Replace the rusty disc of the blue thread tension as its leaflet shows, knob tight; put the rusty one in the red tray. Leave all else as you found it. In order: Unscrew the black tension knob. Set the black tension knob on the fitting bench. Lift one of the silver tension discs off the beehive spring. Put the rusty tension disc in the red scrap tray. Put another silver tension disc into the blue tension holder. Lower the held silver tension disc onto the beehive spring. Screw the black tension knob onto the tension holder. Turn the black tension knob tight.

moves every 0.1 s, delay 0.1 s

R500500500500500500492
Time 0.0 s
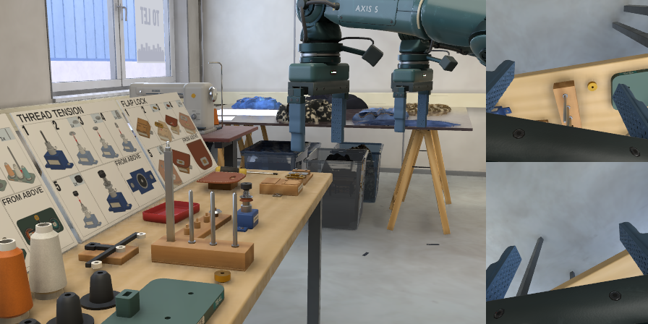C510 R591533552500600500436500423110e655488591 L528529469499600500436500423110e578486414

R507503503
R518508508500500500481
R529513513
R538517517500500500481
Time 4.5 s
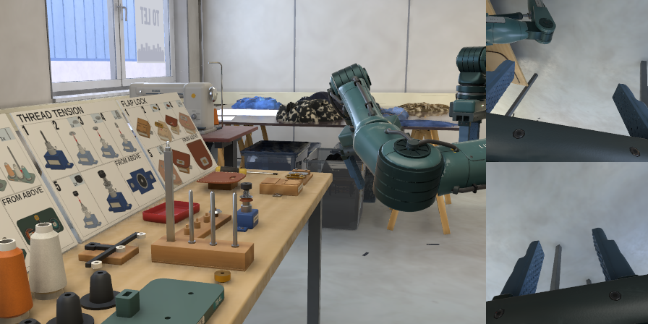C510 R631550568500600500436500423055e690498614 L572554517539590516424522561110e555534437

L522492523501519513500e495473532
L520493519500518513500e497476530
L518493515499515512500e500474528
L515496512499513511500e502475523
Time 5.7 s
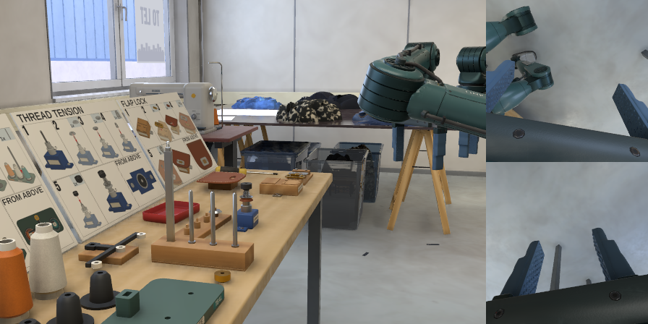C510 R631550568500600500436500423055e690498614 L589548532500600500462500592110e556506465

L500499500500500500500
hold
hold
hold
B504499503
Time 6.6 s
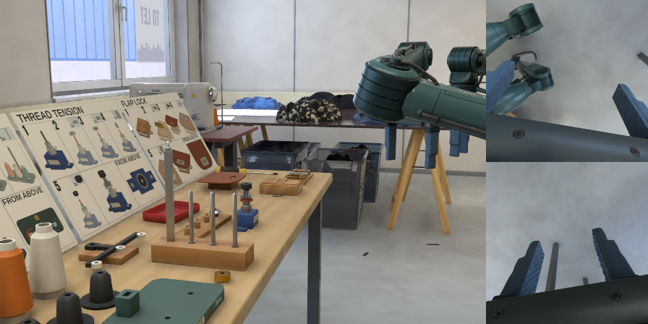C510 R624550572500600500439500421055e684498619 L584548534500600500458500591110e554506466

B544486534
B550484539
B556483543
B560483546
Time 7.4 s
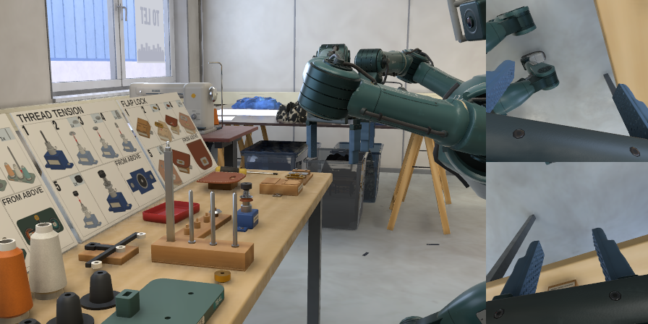C510 R573550595500600500461500408055e621498654 L544548549500600500436500577110e533506475

B563482549
B560483546
B555484543
B550485539
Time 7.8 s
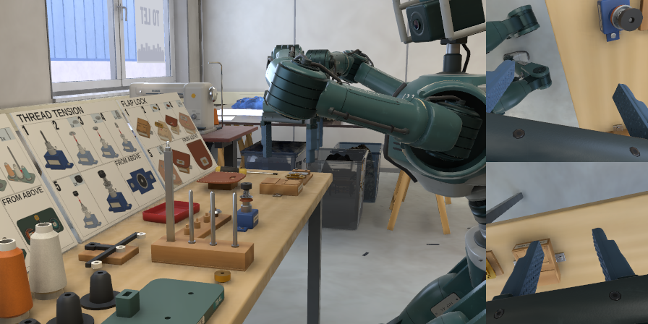C510 R543550602500600500475500403055e581498668 L520548551500600500426500567110e520506477

B542487533
B535489528
B528491522
B519494515
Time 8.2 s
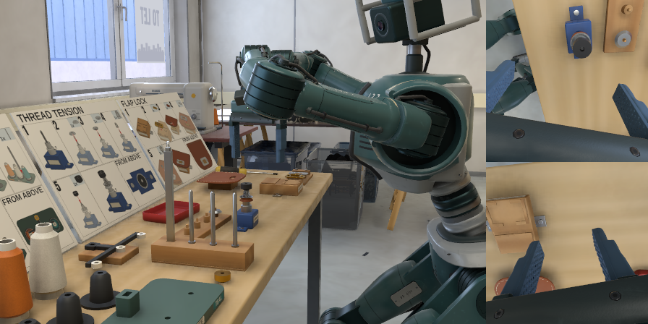C510 R522550604500600500485500401055e551498673 L505548551500600500420500559110e511506477

B511497508
hold
hold
hold
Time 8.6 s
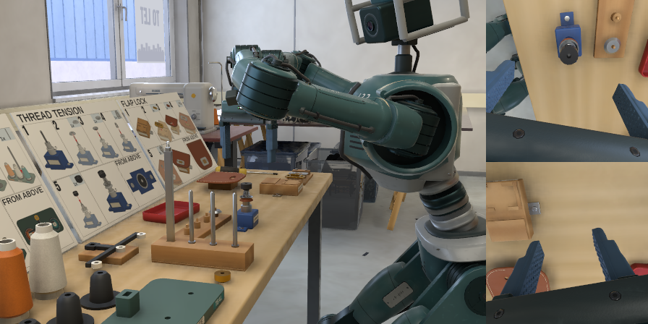C510 R517550604500600500487500401055e542498674 L501548551500600500418500558110e508506477

hold
hold
L500503499500500500490
L499506499500500500473
L498509498
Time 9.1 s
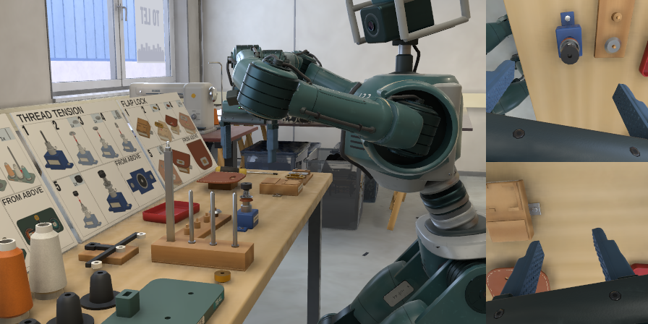C510 R517550604500600500487500401055e543498674 L501548551500600500418500558107e509507477

L498510498500500500466
L498511498
L498511498500500500468
L498511497
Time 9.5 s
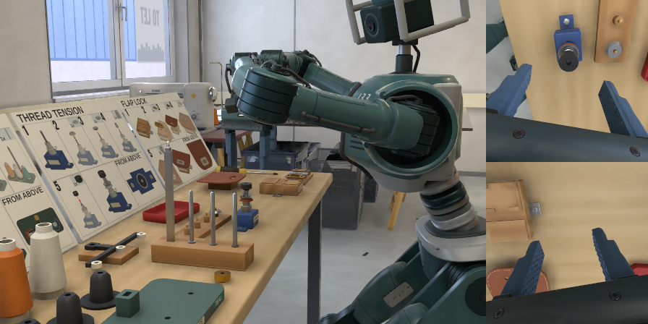C510 R517550604500600500487500401055e543498674 L500553550500600500418500558071e508509476

L498511497500500500478
L498512498
L499513499500500500493
L500515500
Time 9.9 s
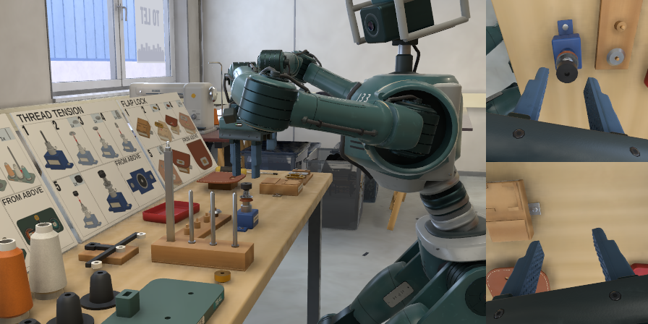C510 R517550604500600500487500401055e543498674 L499558549500600500418500558040e508512475

L500516500
L500511500
hold
hold
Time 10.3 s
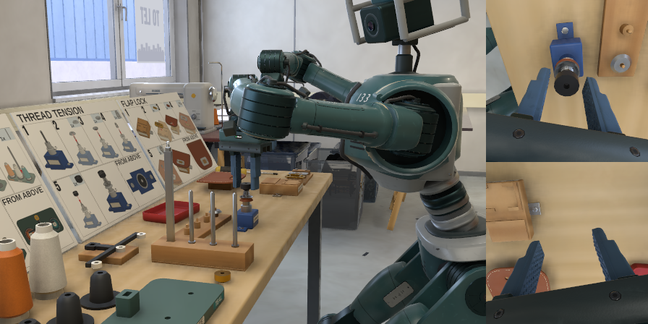C510 R517550604500600500487500401055e543498674 L499564549500600500419500558037e508515474

L500500500500500500463
hold
hold
hold
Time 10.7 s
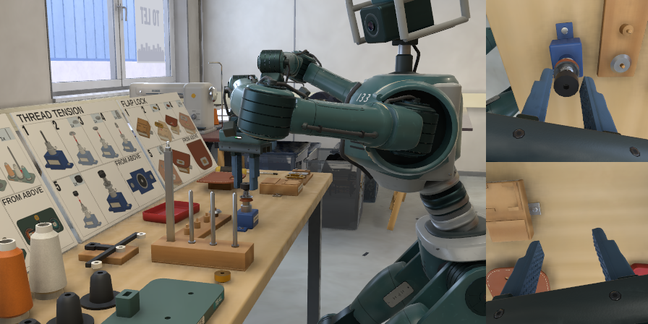C510 R517550604500600500487500401055e543498674 L499564549500600500418500558027e508515474

hold
hold
L500500501500496500500
L499500501500478500500e501494500
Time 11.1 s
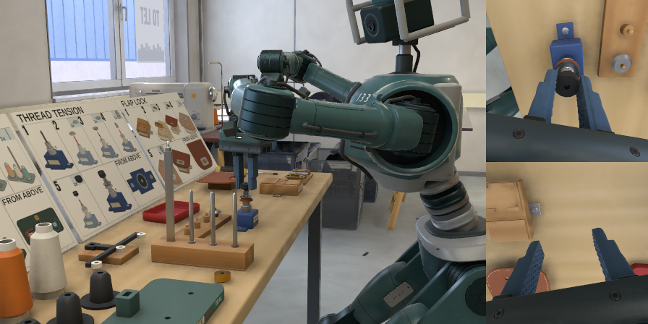C510 R517550604500600500487500401055e543498674 L499564549500600500418500557023e508515474

L499500501500458500500
L499500501499449500500
L499500501499447500500
L499500501499447500500e501493501
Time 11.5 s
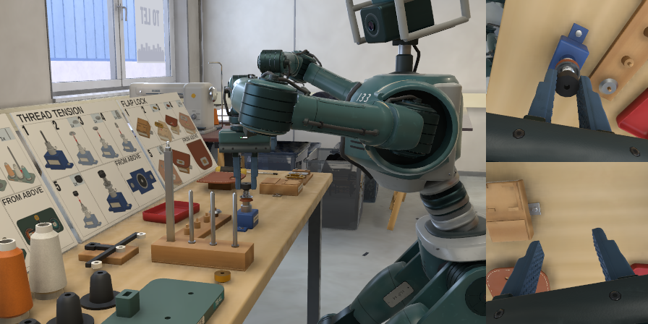C510 R517550604500600500487500401055e543498674 L499564549501600500400501500023e508513474

L499500501499447500500
L499500501499447500500
L499500501499448501500e502491499
L499500501499447501500
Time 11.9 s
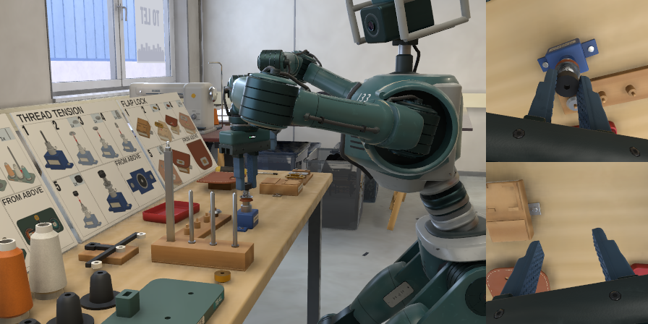C510 R517550604500600500487500401055e543498674 L500564549501600500430501428023e509511474

L499500501499447501500
L499500501499447500500
L499500501499447500500e502491501
L499500501499447500500
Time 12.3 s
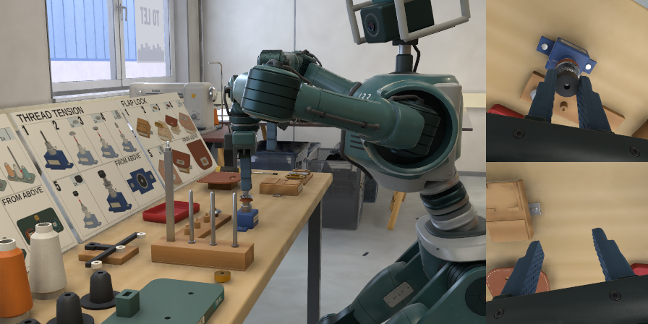C510 R517550604500600500487500401055e543498674 L500564549500600501502501400023e509508474

L499500501499447500500
L499500501499448500500
L499500501499447500500e502489503
L499500500499450499500
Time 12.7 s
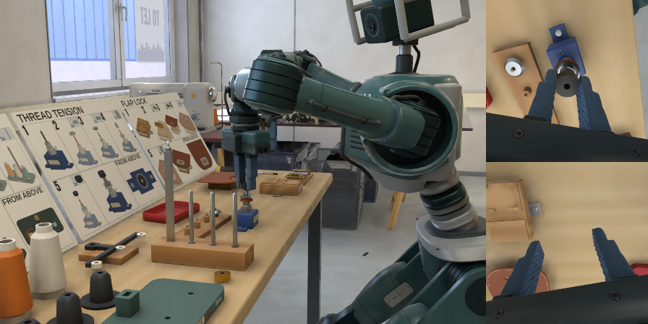C510 R517550604500600500487500401055e543498674 L499564549500600501573501432023e510505474

L499500500499455499500
L499500500499470499500
L499500501499485499512
hold
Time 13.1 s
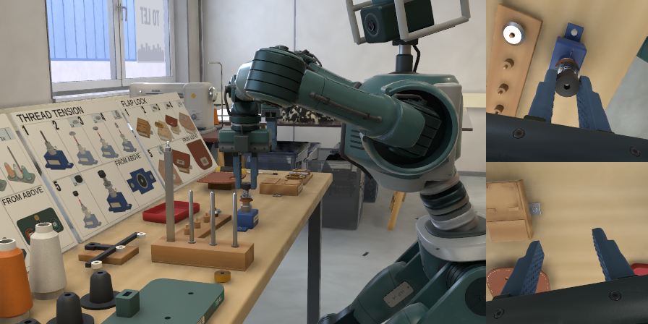C510 R517550604500600500487500401055e543498674 L499564549500600501598500480023e511501475

L500500500
hold
L501500499500504500500
L500500500500523500500
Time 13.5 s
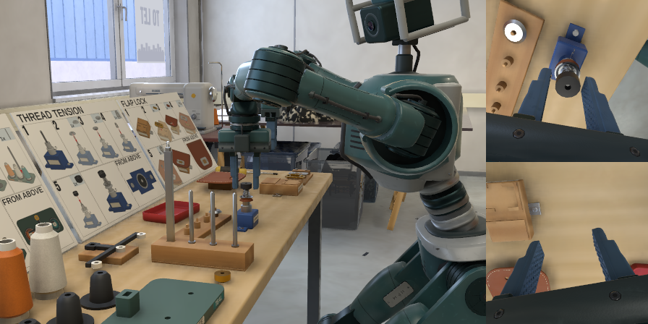C510 R517550604500600500487500401055e543498674 L499564549500600500598500481035e511501475

L500500500501543500500e499505500
L500500500501553500500
L500500500500555500500
L500500500500555500500e497507500
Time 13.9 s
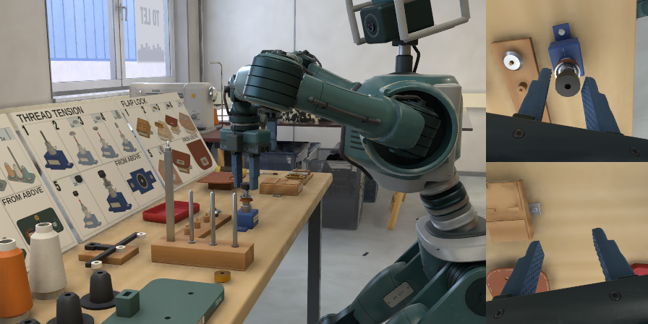C510 R517550604500600500487500401055e543498674 L499564549500600500567500426035e511503475

L500500500501554500500
L500500500501555500500
L500501500501555500500e499505500
L500500500500555500500
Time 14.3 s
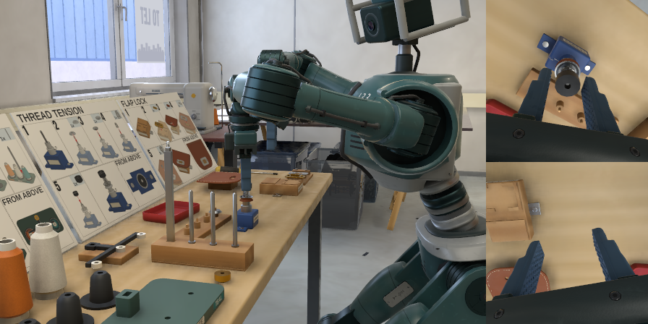C510 R517550604500600500487500401055e543498674 L499564549500600500491500400035e509507474

L500500500500555500500
L500500500501554500500
L500500500501554500500
L500500500501555500500e499504500
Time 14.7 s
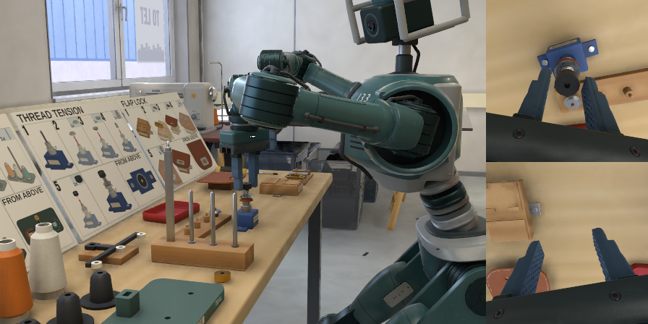C510 R517550604500600500487500401055e543498674 L499564549500600500421501439035e509510474

L500500500500555500500
L500500500500554501500
L500500500501555500500
L500500500501556500500e499506501
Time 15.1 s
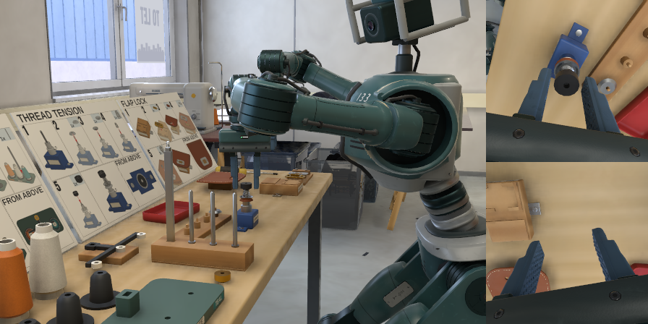C510 R517550604500600500487500401055e543498674 L499564549500600500402500518035e508513475

L500500500501555500500
L500500500501555500500e499504501
L500500500500554500500
L500500500500555501500
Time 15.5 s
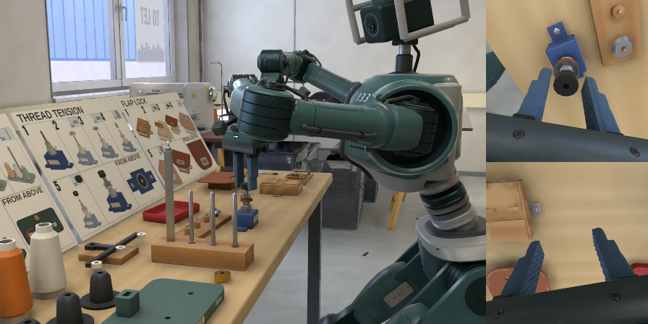C510 R517550604500600500487500401055e543498674 L499564549501600500447500585035e508516474

L500500500501555500500e500503499
L500500500501555500500
L500500500501555500500
L500500500501555500500
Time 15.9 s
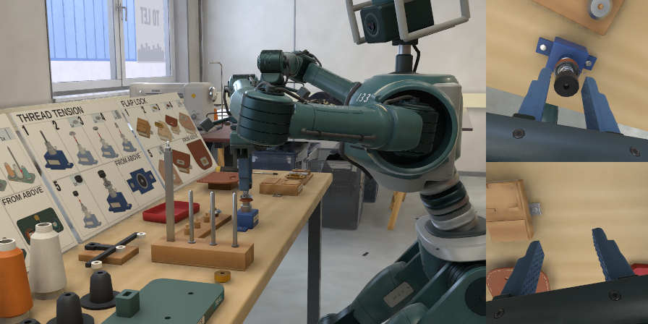C510 R517550604500600500487500401055e543498674 L499564549500600500528500596035e507517475

L499500500501554500500e500502499
L500501500500554500500
L500500500500551500500
L500500500501532500500
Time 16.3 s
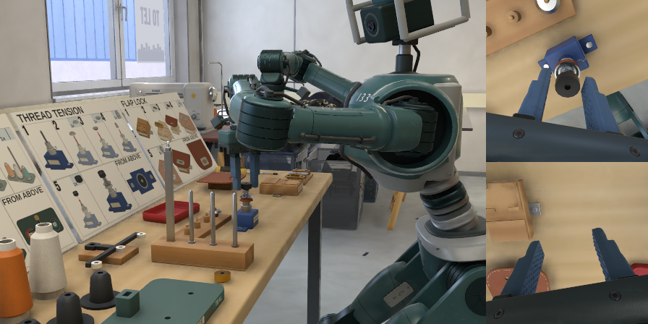C510 R517550604500600500487500401055e543498674 L499564549500600500589500545035e507519475

L500500500501511500500
hold
hold
L500500500500500500465
hold
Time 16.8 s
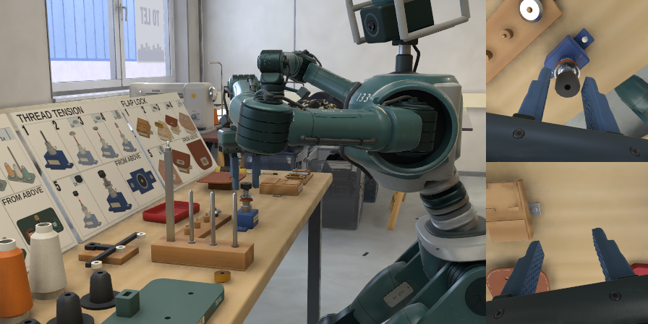C510 R517550604500600500487500401055e543498674 L499564549500600500596499527035e507521475

hold
hold
hold
hold
L499500499499487500500
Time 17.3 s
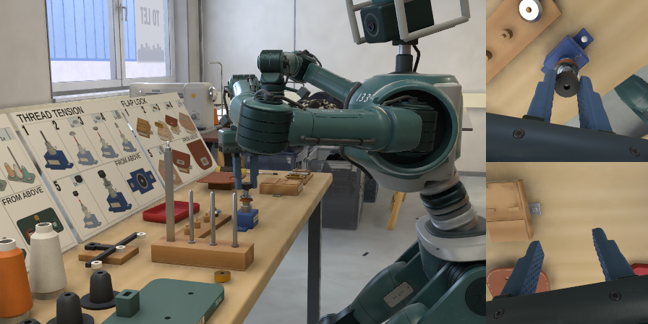C510 R517550604500600500487500401055e543498674 L499564549501600501596499527025e507521475

L500500499499465500500
L500500500499451500500e501493499
L500500500499446500500
L500500500499445500500
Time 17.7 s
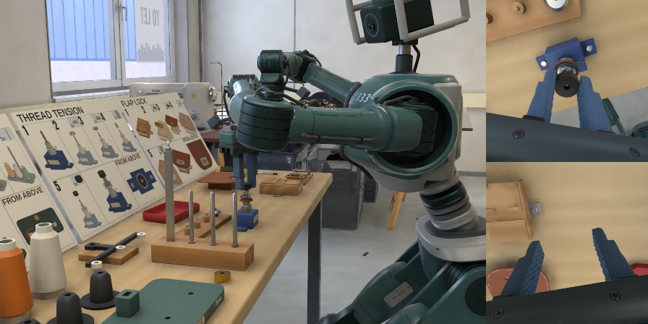C510 R517550604500600500487500401055e543498674 L499564549500600501568499573025e507519475

L500500500498445500500
L500500500498445500500e500493501
L500500500499446500500
L500500500499445500500
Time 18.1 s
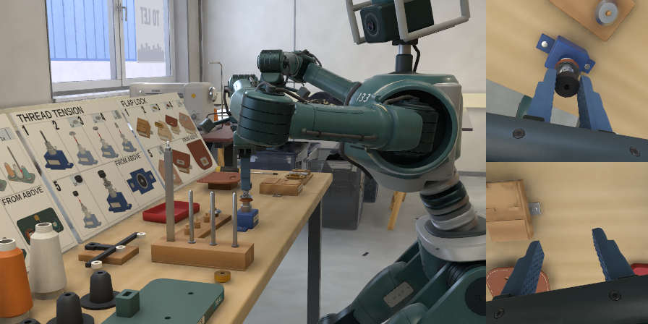C510 R517550604500600500487500401055e543498674 L499564549500600501492499600025e507517474

L500500500499445500500e501493501
L501500501499446499500
L501500501499445499500
L500500501499445499500e500493503
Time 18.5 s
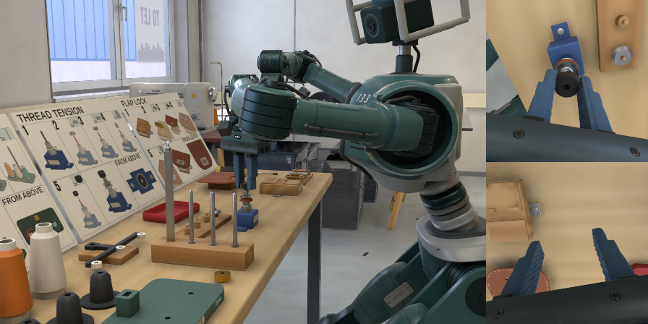C510 R517550604500600500487500401055e543498674 L499564549499600501421499561025e508515474

L500500501499445499500
L500500501499444499500
L500500501499446499500e501491501
L500500501499445499500
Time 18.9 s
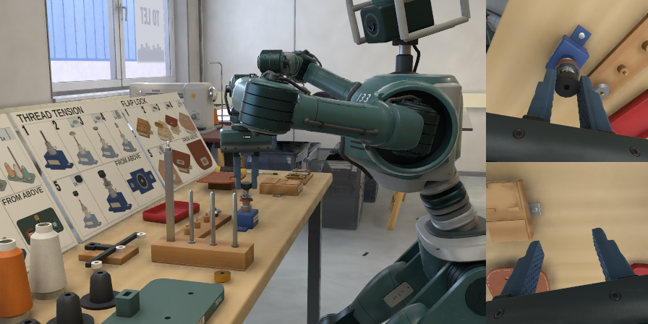C510 R517550604500600500487500401055e543498674 L499564549499600500402499483025e508513474

L500500501500445499500
L500500501500445499500
L500500501500445499500e502492500
L499500501500445499500
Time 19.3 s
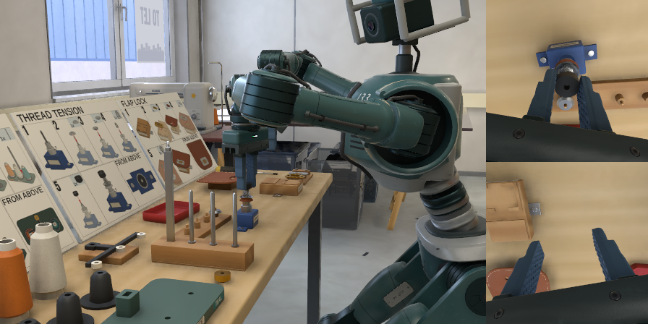C510 R517550604500600500487500401055e543498674 L500564549499600500447500415025e509510474

L499500501500446499500
L499500500500446500500
L499500500499446500500e502491501
L499500500499445500500
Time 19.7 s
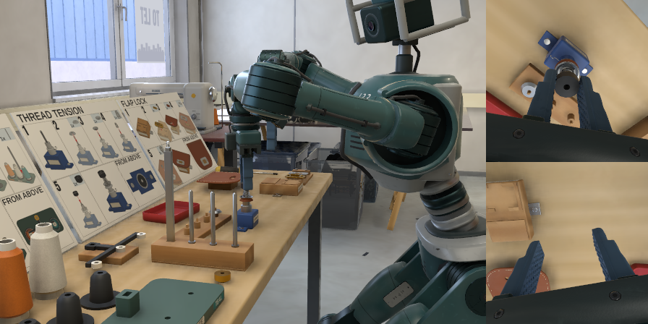C510 R517550604500600500487500401055e543498674 L500564549500600500527500404025e510507474

L500500500499446500500
L500500500499447500500e502491503
L500500499499448499500
L500500499499460499500
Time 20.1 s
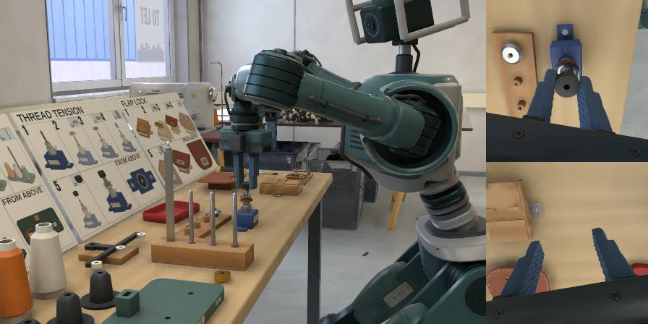C510 R517550604500600500487500401055e543498674 L500563549500600501588501453025e511503474

L500500499499478499500
L500500499499492499510
L500500499499498499500
hold
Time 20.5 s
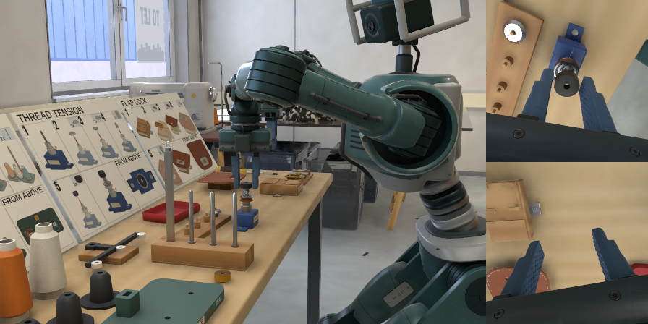C510 R517550604500600500487500401055e543498674 L499564549500600501598500481034e511501474

hold
L501500500500513500500
L501500500500535500500e499503500
L500500500500549500500
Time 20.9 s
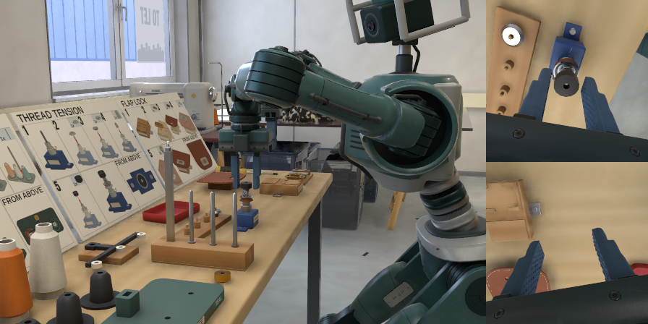C510 R517550604500600500487500401055e543498674 L500564549500600500594500467035e511502475

L500500500500554500500
L500500500501554500500e498507499
L500500500501555500500
L500500500501555500500
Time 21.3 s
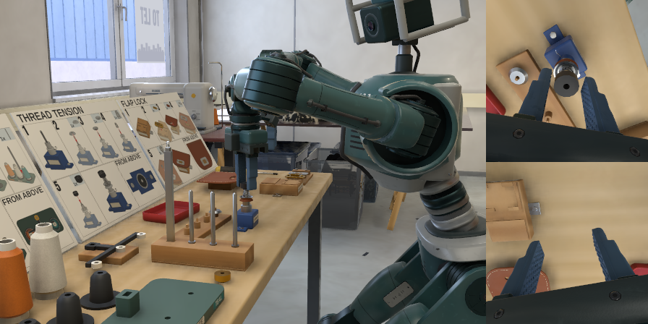C510 R517550604500600500487500401055e543498674 L500563549500600500541500409035e510505474

L500500500500555500500
L499500500500555500500e498505501
L500500500501555500500
L500500500501554500500
